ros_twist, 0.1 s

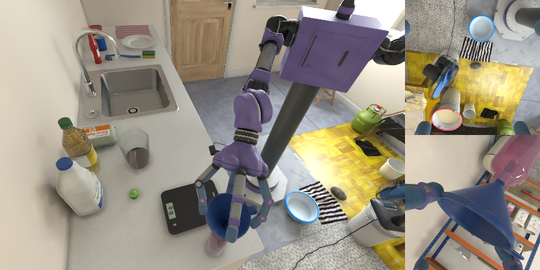R 942 -283 1179, 76 4 -65, -7 100 -1, 104, tips 0 -63 178, 116 0 177, 0 61 179, -116 0 177. L 328 363 1302, 0 0 -100, 0 -100 0, 195, tips 0 110 179, 110 0 179, 0 -110 179, -110 0 179. Camera 1167 -320 1677, -67 -15 -73, -29 95 7

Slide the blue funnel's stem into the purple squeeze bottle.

right_twist: {linear: {x: -0.001, y: 0.000, z: -0.025}, angular: {x: 0.00, y: 0.00, z: 0.00}}
right_gripper: {position: 0.089}
right_thumb: {thumb_x: 0.000, thumb_y: 0.000, thumb_z: 0.000}
right_index: {index_x: 0.000, index_y: 0.000, index_z: 0.000}
right_middle: {middle_x: 0.000, middle_y: 0.000, middle_z: 0.000}
right_ring: {ring_x: 0.000, ring_y: 0.000, ring_z: 0.000}
left_twist: {linear: {x: 0.000, y: 0.000, z: 0.000}, angular: {x: 0.00, y: 0.00, z: 0.00}}
left_gripper: {position: 0.195}
left_thumb: {thumb_x: 0.000, thumb_y: 0.000, thumb_z: 0.000}
left_index: {index_x: 0.000, index_y: 0.000, index_z: 0.000}
left_middle: {middle_x: 0.000, middle_y: 0.000, middle_z: 0.000}
left_ring: {ring_x: 0.000, ring_y: 0.000, ring_z: 0.000}
